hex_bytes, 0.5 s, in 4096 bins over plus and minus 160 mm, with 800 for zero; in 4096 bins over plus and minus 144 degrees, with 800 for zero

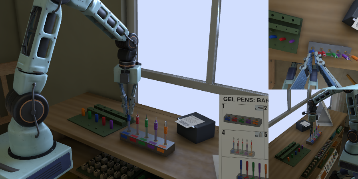R -30 506 1152, 0 100 0, 97 0 -24, 10. Camera 644, 0 34 94, 100 1 0

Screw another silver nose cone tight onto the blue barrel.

8147C68028007FCA5BFFF
